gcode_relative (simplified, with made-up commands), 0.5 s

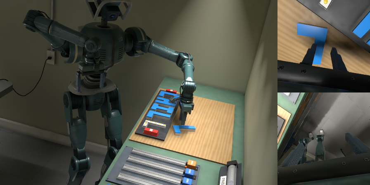R 406 -264 288, 0 0 -100, 0 -100 0, 110. L 529 253 61, -2 1 -100, -87 49 2, 39. Base. Camera 1728 -979 977, -72 55 -42, 55 82 12

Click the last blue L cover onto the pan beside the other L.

T2 G91 G1 X14.0 Y5.8 Z-8.4 A0.0 B-0.3 C1.9 S39.3
